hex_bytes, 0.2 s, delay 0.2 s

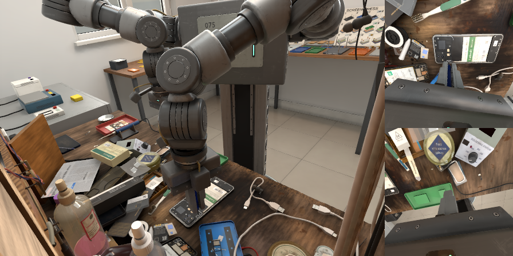R -108 333 635, 0 100 0, -68 0 73, 0. L -33 382 364, 0 100 0, 87 0 49, 8. Base. Camera 425, -5 47 88, 99 11 0

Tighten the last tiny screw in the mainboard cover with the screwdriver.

800800800800800800FFF7FF8027E080F816679FF8800800800
